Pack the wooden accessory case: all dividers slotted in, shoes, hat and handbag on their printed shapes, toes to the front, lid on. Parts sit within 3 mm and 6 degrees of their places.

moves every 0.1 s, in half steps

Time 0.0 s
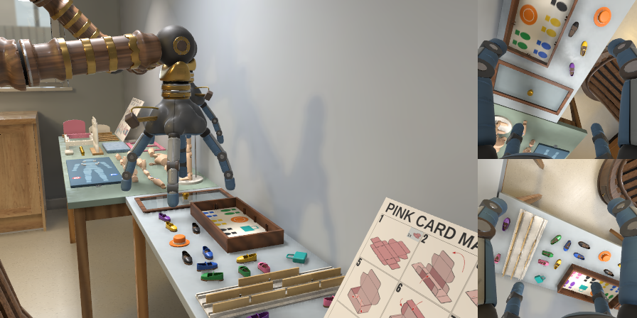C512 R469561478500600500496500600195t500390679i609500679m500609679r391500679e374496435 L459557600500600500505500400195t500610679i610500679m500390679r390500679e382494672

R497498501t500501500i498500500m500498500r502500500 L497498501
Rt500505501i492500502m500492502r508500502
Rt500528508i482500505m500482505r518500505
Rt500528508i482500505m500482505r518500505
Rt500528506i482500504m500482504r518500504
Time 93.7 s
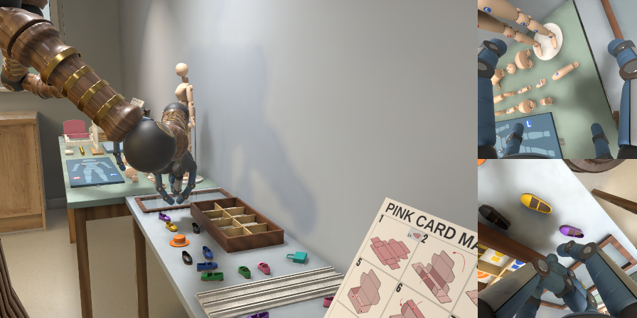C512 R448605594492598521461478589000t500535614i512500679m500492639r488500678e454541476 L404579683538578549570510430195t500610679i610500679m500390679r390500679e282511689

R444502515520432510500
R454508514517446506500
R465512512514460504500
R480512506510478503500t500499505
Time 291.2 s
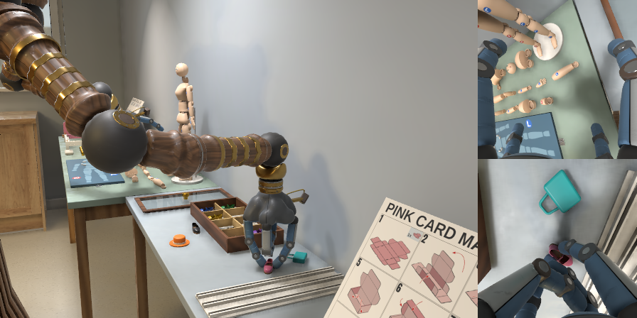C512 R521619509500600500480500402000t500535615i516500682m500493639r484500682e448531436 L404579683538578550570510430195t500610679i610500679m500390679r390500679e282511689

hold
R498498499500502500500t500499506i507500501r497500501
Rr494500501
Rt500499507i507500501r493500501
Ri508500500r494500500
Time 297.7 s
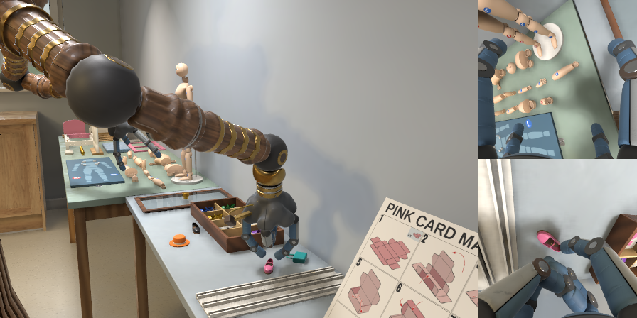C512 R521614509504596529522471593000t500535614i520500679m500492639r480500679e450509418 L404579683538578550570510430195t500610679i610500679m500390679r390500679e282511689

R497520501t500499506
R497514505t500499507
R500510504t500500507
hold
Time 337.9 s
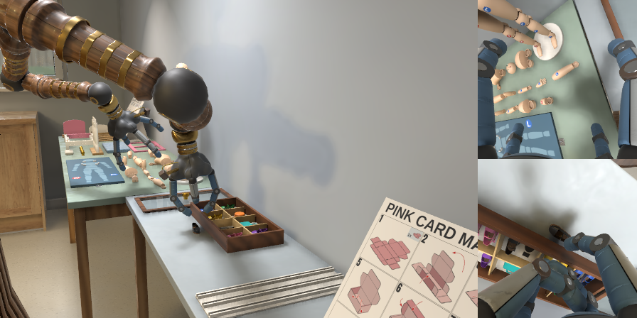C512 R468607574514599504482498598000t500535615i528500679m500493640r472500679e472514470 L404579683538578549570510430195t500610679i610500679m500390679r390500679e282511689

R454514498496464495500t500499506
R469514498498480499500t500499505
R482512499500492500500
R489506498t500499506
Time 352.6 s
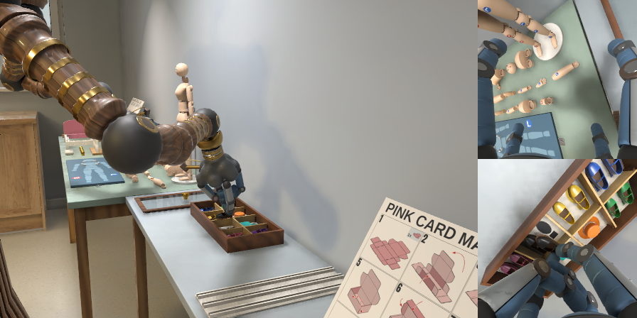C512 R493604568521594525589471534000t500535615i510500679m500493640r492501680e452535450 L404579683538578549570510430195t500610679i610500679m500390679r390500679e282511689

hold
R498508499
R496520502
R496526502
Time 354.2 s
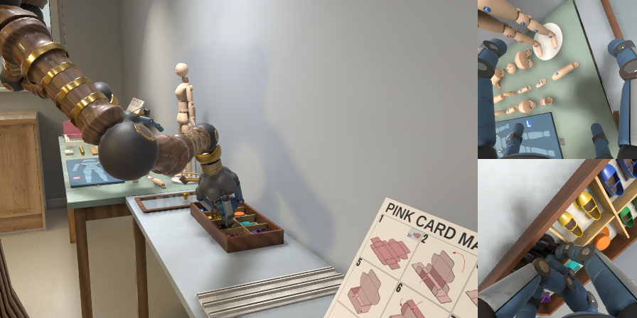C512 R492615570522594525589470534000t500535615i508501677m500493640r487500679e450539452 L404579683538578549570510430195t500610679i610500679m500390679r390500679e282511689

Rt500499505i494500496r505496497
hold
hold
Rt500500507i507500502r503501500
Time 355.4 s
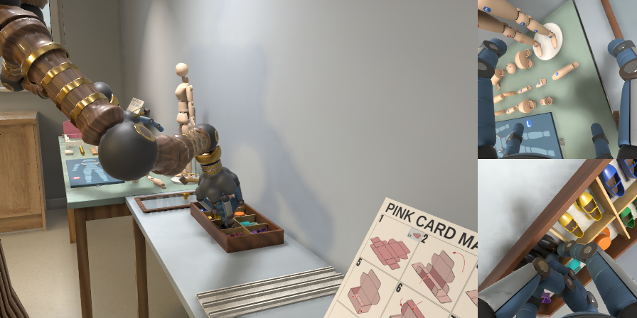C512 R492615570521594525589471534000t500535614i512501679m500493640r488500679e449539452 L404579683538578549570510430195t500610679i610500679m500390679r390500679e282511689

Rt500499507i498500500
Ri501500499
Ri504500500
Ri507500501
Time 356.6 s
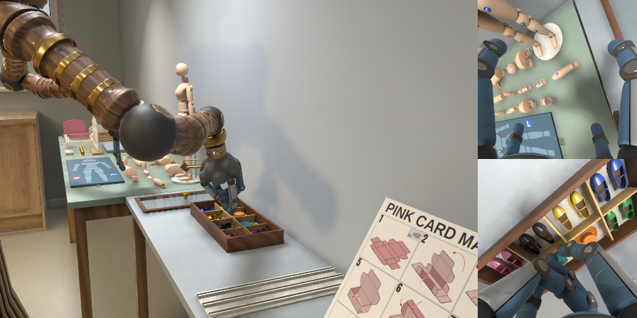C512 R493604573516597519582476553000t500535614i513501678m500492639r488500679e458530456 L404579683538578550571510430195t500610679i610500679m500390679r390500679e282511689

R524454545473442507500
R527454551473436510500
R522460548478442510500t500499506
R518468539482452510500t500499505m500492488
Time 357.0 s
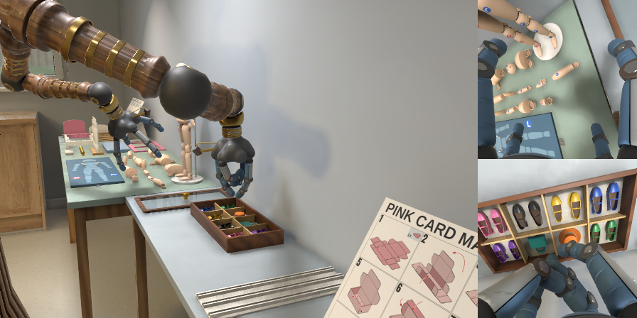C512 R498596583505600506555492583000t500535615i513501678m500493640r488500679e473513477 L404579683538578550571510430195t500610679i610500679m500390679r390500679e282511689

R513476524489466507500
R508484514492478505500t500499506
R504492505496488502500t500499507
Re504490509
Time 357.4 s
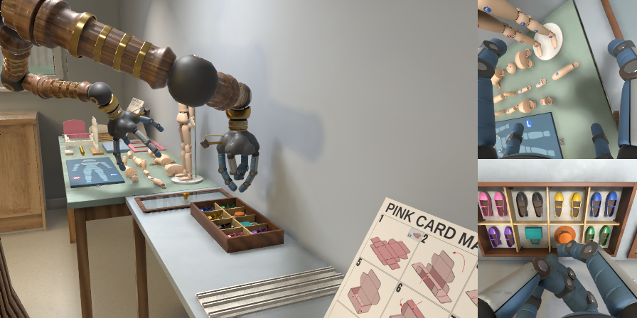C512 R500593587500600500538500593000t500535614i513501678m500492639r488500679e476508486 L404579683538578550570510430195t500610679i610500679m500390679r390500679e282511689

hold
hold
R492504498504510500500
R485512498510520503500t500499506
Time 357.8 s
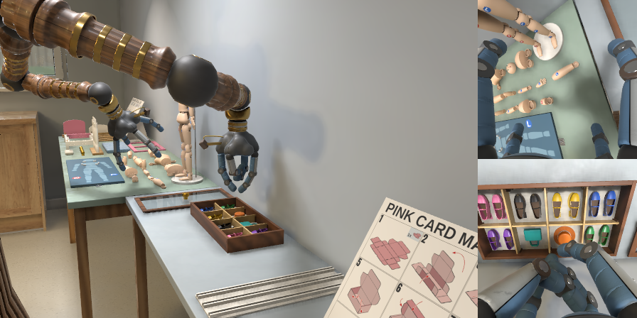C512 R499594587499600502542499591000t500535615i513501678m500492640r488500679e476508485 L404579683538578549570510430195t500610679i610500679m500390679r390500679e282511689

R474524496516534508500
R465534495521546512500
R456544495525558520500e455578443
R451548496528566524500t500500507e441588439
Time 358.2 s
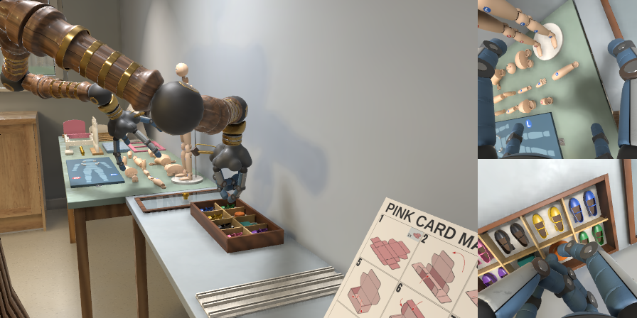C512 R491602587492598520574492567000t500535614i513501678m500492640r488500679e469521475 L404579683538578549570510430195t500610679i610500679m500390679r390500679e282511689

R454544495525562524500e435586445
R460538497521550524500e437574457
R472528497515536518500
R483518497509522512500
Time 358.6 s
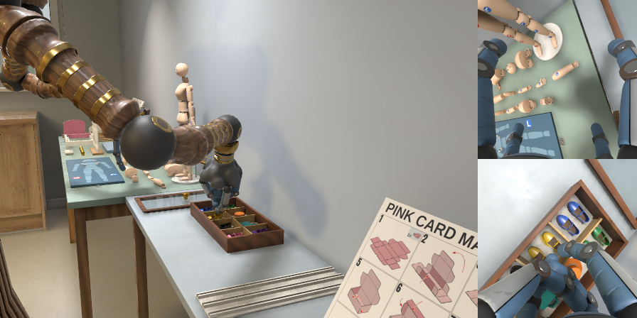C512 R484609588487593536592498539000t500535615i513501678m500493640r488500679e456537465 L404579683538578549570510430195t500610679i610500679m500390679r390500679e282511689

R492506498505510508500t500499506
R497500498t500499505
hold
Rt500499506
Rt500499507i507499500r511500493
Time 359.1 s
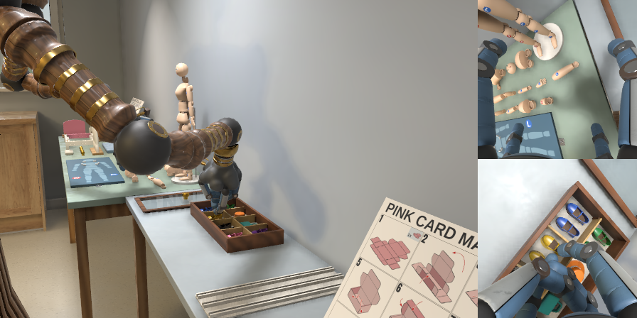C512 R483610588486591538594500534000t500535614i513501678m500492640r488500679e454539464 L404579683538578549570510430195t500610679i610500679m500390679r390500679e282511689

Rt500500507r516500490
Ri506500501r515500490
Ri503500501r515500489
Rr514500488
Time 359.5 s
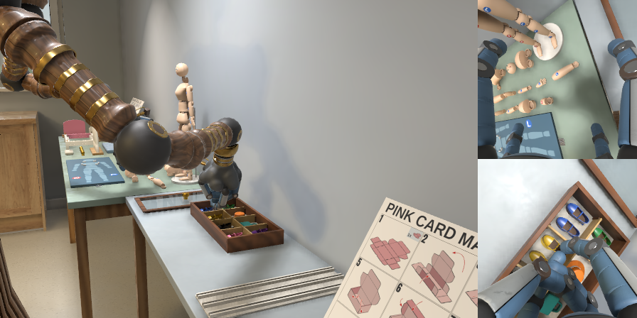C512 R483610588486591538594500535000t500535615i520500679m500493640r505500668e454539464 L404579683538578549570510430195t500610679i610500679m500390679r390500679e282511689

Rt500499506r513500488
Rt500499505r513500487
Rr513500487
Rt500499506
Rt500499507r512500488
Rt500499508
Rr512501488
hold
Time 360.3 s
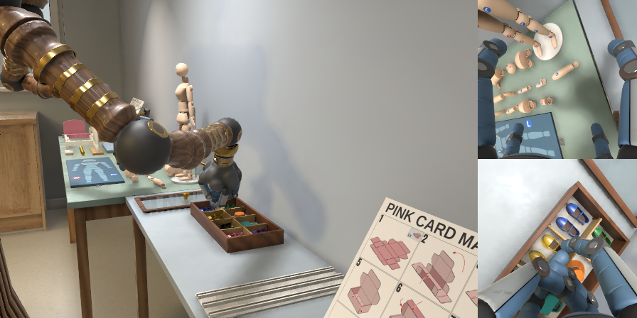C512 R483610588486591538594500535000t500535614i521500680m501492639r511499662e454539464 L404579683538578549570510430195t500610679i610500679m500390679r390500679e282511689

R499500497
R499506497t500499506
R498514496
R498520496
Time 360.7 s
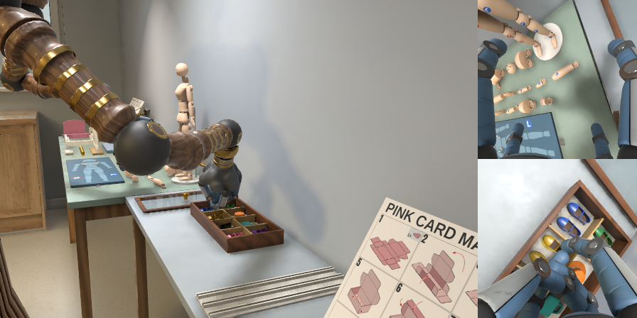C512 R483611588486591538594500535000t500535614i521500680m501492639r511500662e453540465 L404579683538578549570510430195t500610679i610500679m500390679r390500679e282511689

R499522497t500499507
R499518497
R499510497t500499508
R499504497
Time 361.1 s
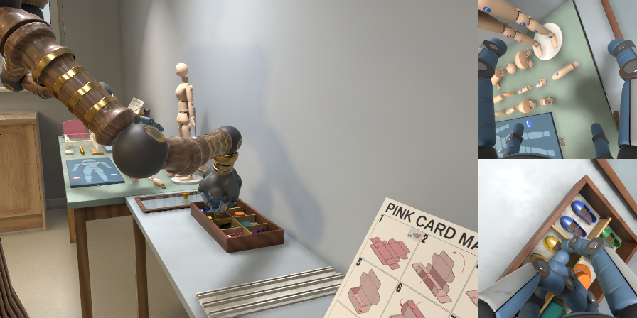C512 R483616588486591538594500535000t500535614i521500680m501492638r511499662e452541465 L404579683538578549570510430195t500610679i610500679m500390679r390500679e282511689

hold
R500500496i497500499
R501500491t500499506i496501498
R502498489i494501497
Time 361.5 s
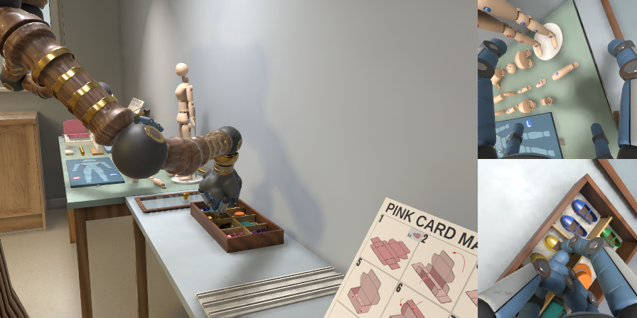C512 R483616587486591538594500535000t500535614i522500680m501492639r511500662e452541465 L404579683538578549570510430195t500610679i610500679m500390679r390500679e282511689

R502498489i493501496
R501498491t500499507i494500497
Ri497500499
R499492497t500499508i499500500
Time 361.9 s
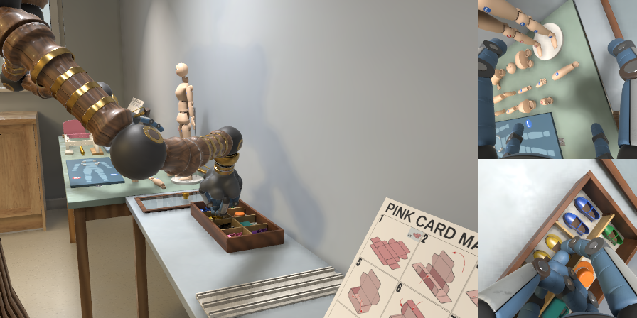C512 R483616586486591538594500535000t500535614i521500679m501492639r511499662e451541464 L404579683538578549570510430195t500610679i610500679m500390679r390500679e282511689

R498486499e509490501
R498480499
R498480499
R498488499t500499506
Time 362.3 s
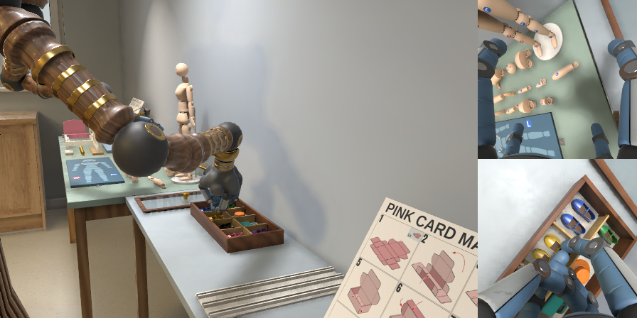C512 R483612586486591538594500535000t500535614i521500680m501492639r511500662e453540463 L404579683538578549570510430195t500610679i610500679m500390679r390500679e282511689

hold
hold
R499498497t500499507
Ri493500499r488501510
Rt500499507i484500491r487501509
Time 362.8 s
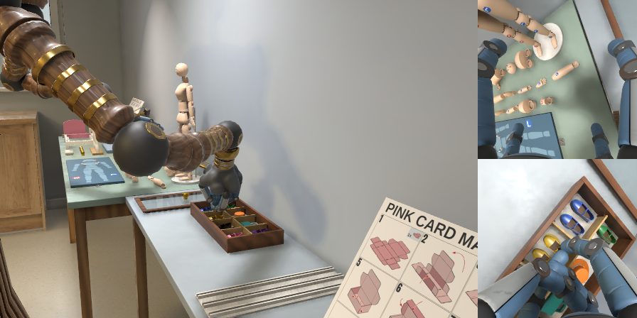C512 R483612586486591538594500535000t500535614i519500680m501492639r507500666e453540463 L404579683538578549570510430195t500610679i610500679m500390679r390500679e282511689

Rt500499507i484500491r488501508
Rt500499508i484500491r489500506
Ri485500491r488500506
Rt500499506i485500490r488500505
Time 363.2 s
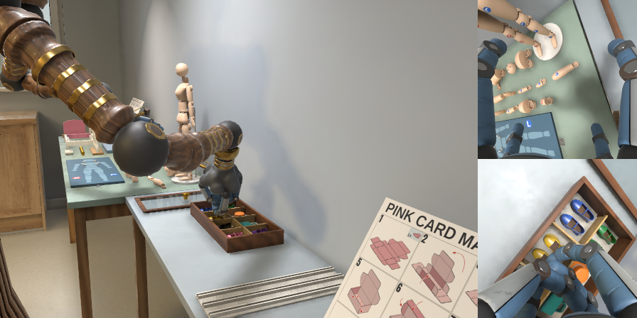C512 R483612586486591538594500535000t500535615i505500672m501493640r489500676e453540463 L404579683538578549570510430195t500610679i610500679m500390679r390500679e282511689

Ri486500490r489500504
Ri486500489
Ri487500488
Rt500499507i487500488r496499501
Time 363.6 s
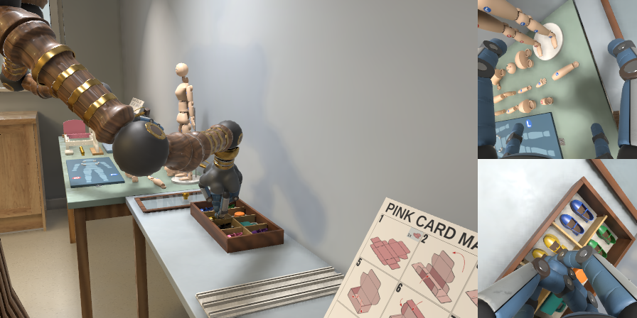C512 R483612586486591538594500535000t500535614i492500662m500492639r482500678e453540463 L404579683538578549570510430195t500610679i610500679m500390679r390500679e282511689

Ri488500487r496499501
Ri488500488r495499502
Ri488500488
Ri488500487r494500503
R499492497t500499506
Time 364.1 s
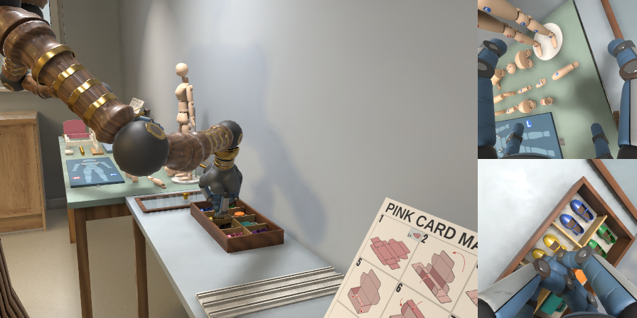C512 R483612586486591538594500535000t500535614i491500661m500492639r481500678e453540463 L404579683538578549570510430195t500610679i610500679m500390679r390500679e282511689

R499482497501500498500r493500504
R500478500500502496500r496501503
R500478504501506491500t500499507r502500500
R500486512501514482500r505500497
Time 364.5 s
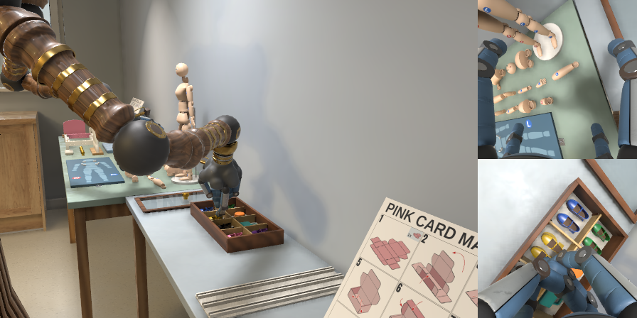C512 R484608586490592538594497533000t500535614i491499660m500492639r475500682e453539462 L404579683538578549570510430195t500610679i610500679m500390679r390500679e282511689

R501494514501518475500t500500508r505500497e489512496
R501502514504518474500i488501487e485516498
R502506513504514477500t500499508
R500516507503508488500
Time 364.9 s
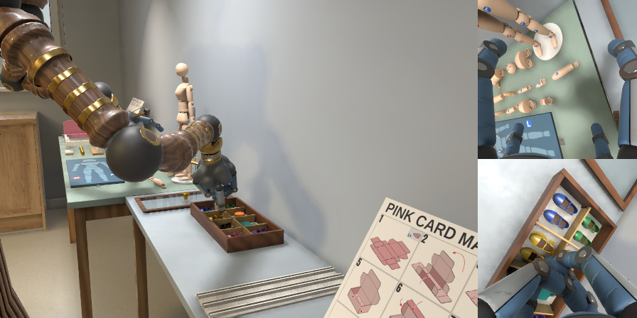C512 R485608590511591540596479520000t500535614i491500660m500492639r479500679e449543461 L404579683538578549570510430195t500610679i610500679m500390679r390500679e282511689

R500524500500504496500t500499506
R499524497
R501518498
R501508498t500499507
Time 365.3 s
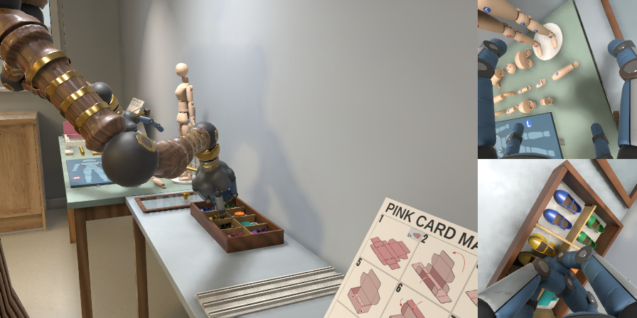C512 R486613590514591540596477519000t500535614i491500660m500492639r480500679e447545462 L404579683538578549570510430195t500610679i610500679m500390679r390500679e282511689

R498502499
R498500499t500499508r501500500
R499500502
R498498503
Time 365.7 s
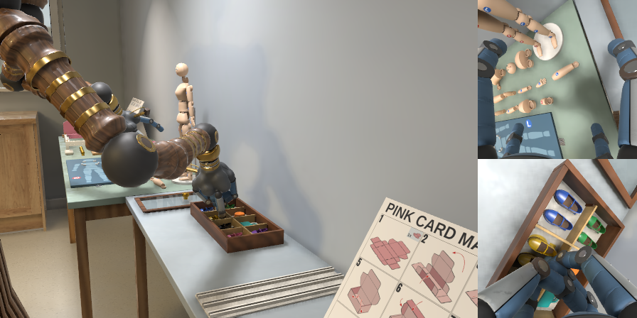C512 R486614591514591540596477519000t500535614i491500660m500492638r480500679e447545463 L404579683538578549570510430195t500610679i610500679m500390679r390500679e282511689

R497498505
R496498502t500499506
R498496499
R498492496
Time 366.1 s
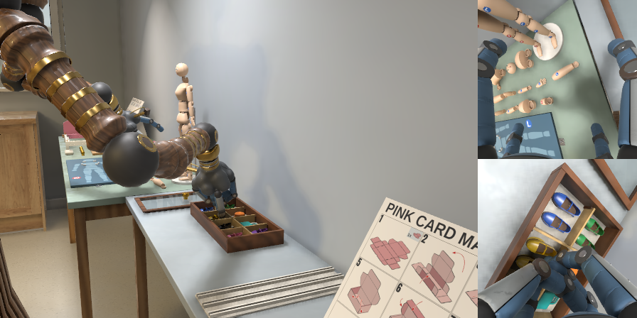C512 R485613592514591540596477519000t500535614i491500660m500492639r481500679e448545464 L404579683538578549570510430195t500610679i610500679m500390679r390500679e282511689

R498486496t500499507
R496482495t500499508
R498480496
R499486497
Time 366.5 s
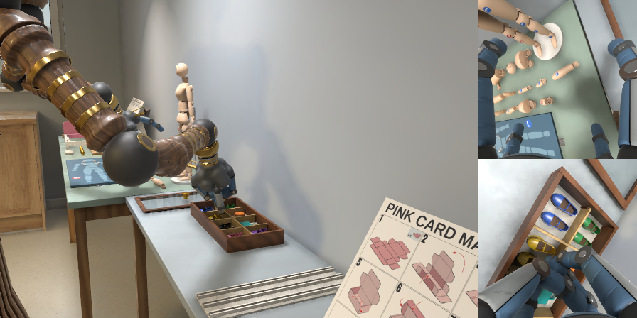C512 R485610591514591540596477519000t500535614i491500660m500492638r481500679e448545463 L404579683538578549570510430195t500610679i610500679m500390679r390500679e282511689

Re507494500
hold
Rt500499506
hold
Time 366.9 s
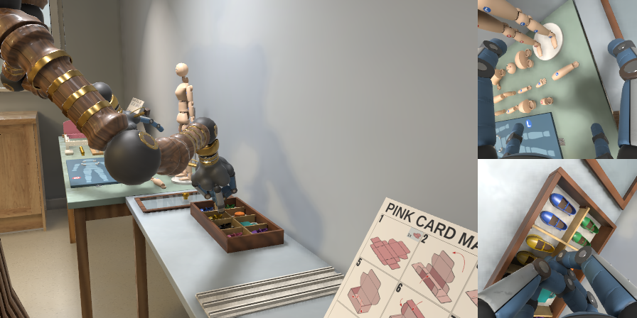C512 R485609592514591540596477519000t500535614i491500660m500492639r481500679e449544463 L404579683538578549570510430195t500610679i610500679m500390679r390500679e282511689

R502498497497498501500
R506498494490496501500t500499507
R512496491482494503500t500499508
R518494490475492506500
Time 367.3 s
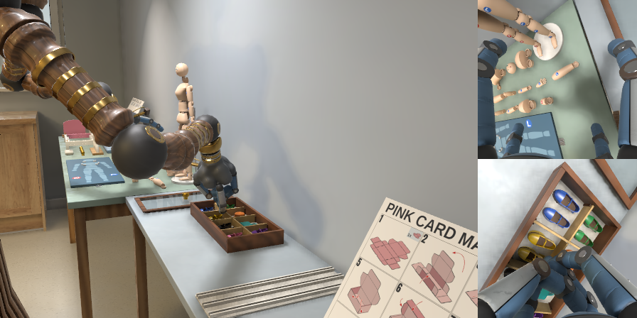C512 R486609590511594533595480523000t500535614i491499660m500492638r481500679e453541466 L404579683538578550570510430195t500610679i610500679m500390679r390500679e282511689

R525492485470490507500
R525492485465488507500
R523492486467488508500e549442567
R521492489473490507500t500499506
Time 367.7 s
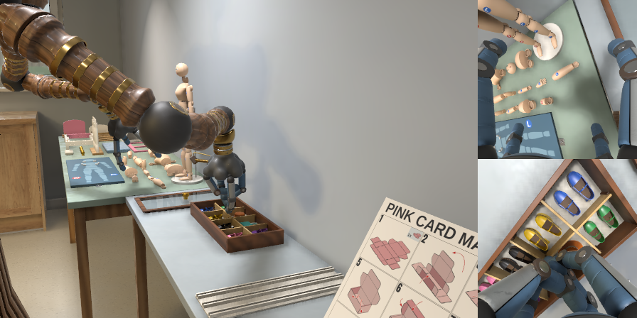C512 R492608587504599511594493534000t500535614i491500660m499492639r481500679e464529478 L404579683538578550570510430195t500610679i610500679m500390679r390500679e282511689

R515492490480492506500
R507496492488494504500
R504496493495498501500t500499507
Rt500499508
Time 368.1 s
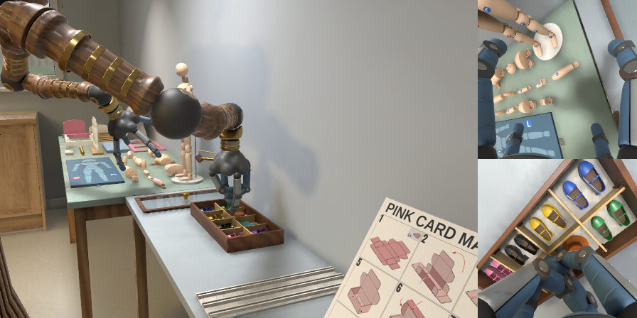C512 R494608585500600500592500539000t500535614i491499660m499492639r481500679e467525485 L404579683538578549570510430195t500610679i610500679m500390679r390500679e282511689

hold
R498500499
hold
hold
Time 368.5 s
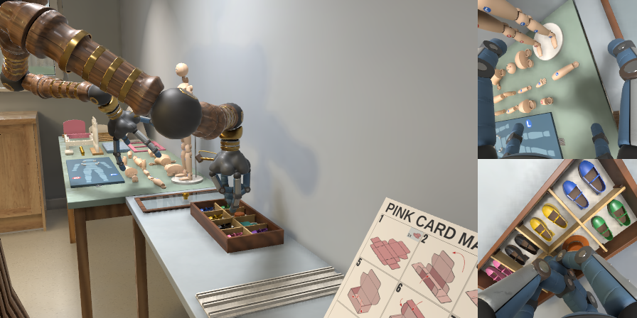C512 R494608585500600500592500539000t500535614i491500660m499492639r481500679e467525485 L404579683538578549570510430195t500610679i610500679m500390679r390500679e282511689

R489500498t500499506
R477502500500498500500
R458504503500494500500
R445504506500492500500t500499507
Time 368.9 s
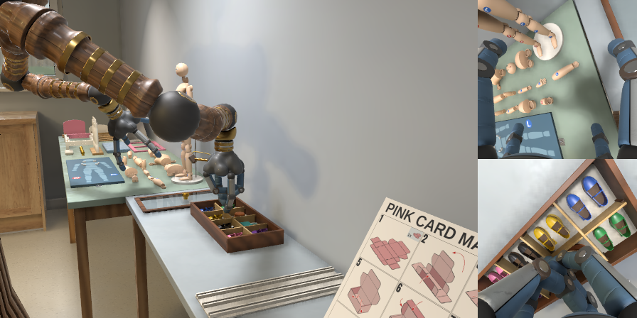C512 R488609586500600500591500541000t500535614i491499660m499492639r481500679e466526485 L404579683538578549570510430195t500610679i610500679m500390679r390500679e282511689

R440506506500492500500t500499508e495510501
R443506505500492500500e496508502
R456504504500494500500e495508504
R468502502
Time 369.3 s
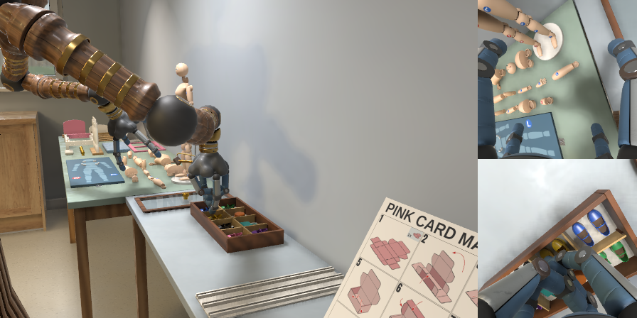C512 R477610588501600500589500546000t500535614i491499660m499492638r481500679e465528485 L404579683538578549570510430195t500610679i610500679m500390679r390500679e282511689

R484500500500498500500
Rt500499507
Rt500499506
hold
R499500497t500499507
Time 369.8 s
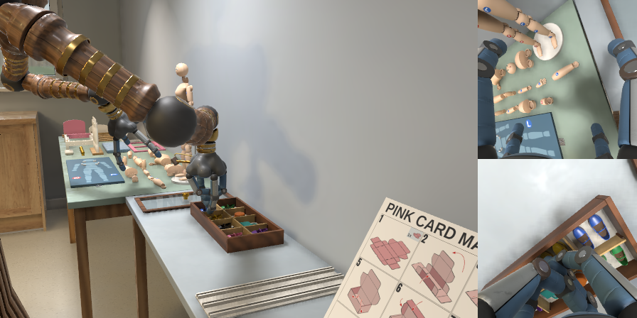C512 R476610588500600500589500546000t500535614i491499660m499492638r481500679e465529485 L404579683538578549570510430195t500610679i610500679m500390679r390500679e282511689

R499506497t500499508
R499514497
R499520497
R499522497
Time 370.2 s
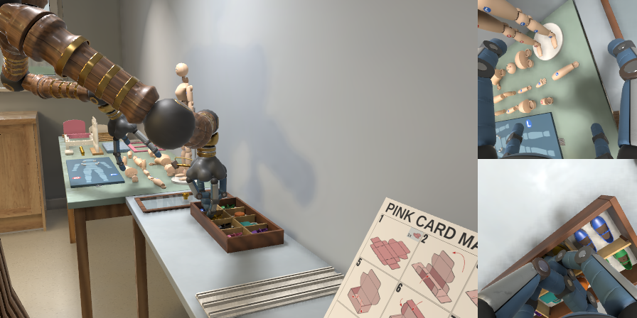C512 R476614588500600500589500546000t500535614i491499660m499492638r481500679e464530485 L404579683538578549570510430195t500610679i610500679m500390679r390500679e282511689

R498518499
R498510499t500499507
Rt500499506
R498500496
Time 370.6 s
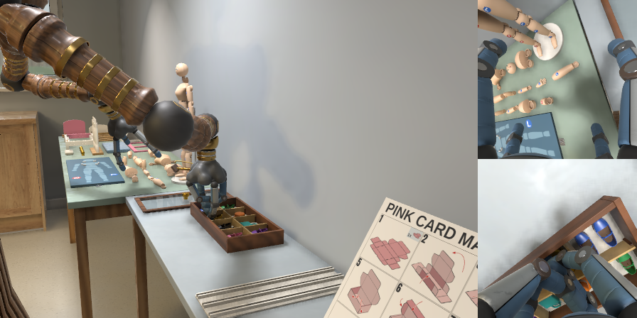C512 R476616588500600500589500546000t500535614i491499660m499492639r481500679e463531485 L404579683538578549570510430195t500610679i610500679m500390679r390500679e282511689

R496498500t500499507
R495498504t500499508
hold
R498496499
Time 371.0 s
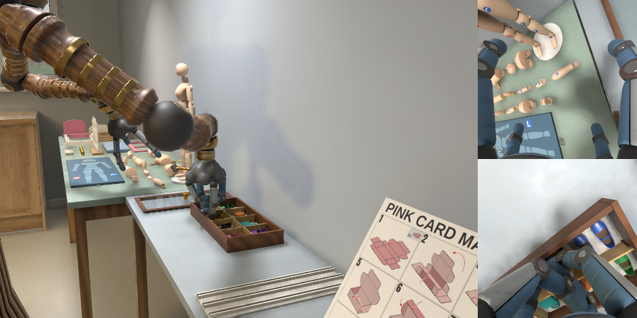C512 R475616589500600500589500546000t500535614i490499660m499492638r481500679e463531486 L404579683538578549570510430195t500610679i610500679m500390679r390500679e282511689

R499492497
R499486497i488501487
R499482497t500499507e507488500
R499480497t500499506
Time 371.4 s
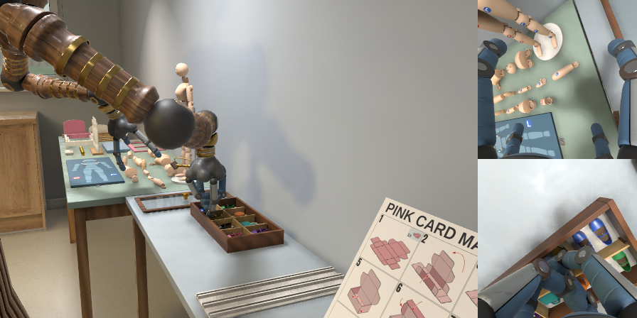C512 R475613589501600500589500546000t500535614i491499660m499492639r481500679e463530486 L404579683538578550570510430195t500610679i610500679m500390679r390500679e282511689

R499486497
Rt500499507
Rt500499508
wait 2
R499496497
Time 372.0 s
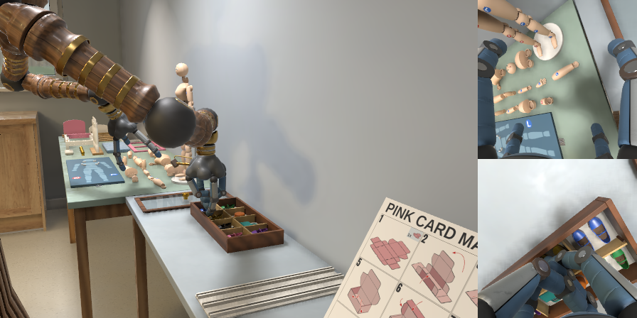C512 R475612589500600500589500546000t500535614i490499660m499492638r481500679e464529486 L404579683538578549570510430195t500610679i610500679m500390679r390500679e282511689

R499492497
R501482498t500499507
R505472496t500499506
R523472493500504500500
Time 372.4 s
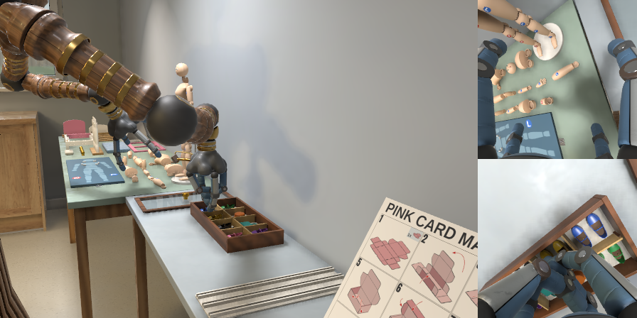C512 R477608588501600500589500546000t500535614i490499660m499492639r481500679e465528485 L404579683538578549570510430195t500610679i610500679m500390679r390500679e282511689

R543478491502506501500t500499507
R561492488502508501500t500499508e512482503
R569504486500510500500
R558506488500508500500
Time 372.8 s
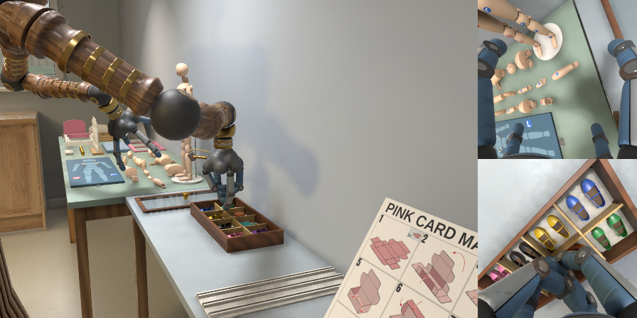C512 R489606586500600500591500541000t500535614i490499660m499492638r481500679e467525485 L404579683538578550570510430195t500610679i610500679m500390679r390500679e282511689

R538506490500504500500
R519504492
R505500496t500499507
Rt500499506
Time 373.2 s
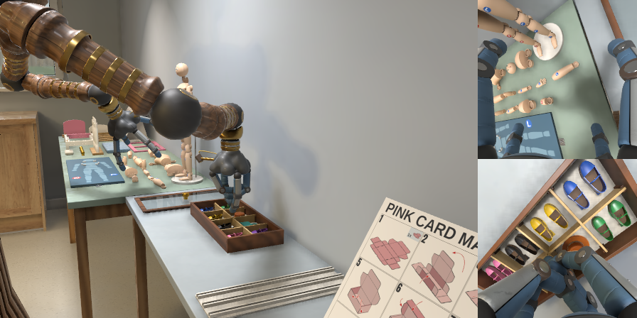C512 R494608585500600500592500539000t500535614i490499660m499492639r481500679e467525485 L404579683538578549570510430195t500610679i610500679m500390679r390500679e282511689

hold
Rt500499507
R498500492505500499500t500499508
R498500485510500499500
R499502471517498499500
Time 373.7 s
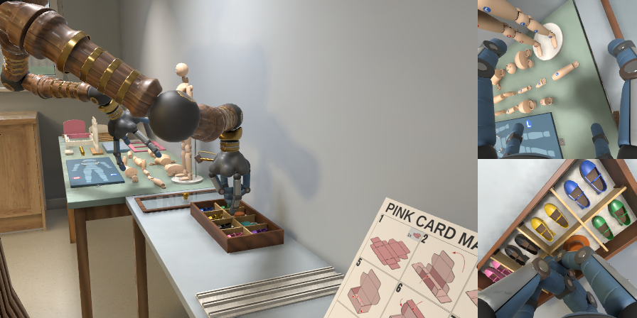C512 R494608584500600503592498539000t500535614i490499660m499492638r481500679e466526481 L404579683538578549570510430195t500610679i610500679m500390679r390500679e282511689

R502504462525498497500e473526416
R500506453533496496500e459536398
R499508451535496496500t500499507e444542392
R498508452534496495500t500499506
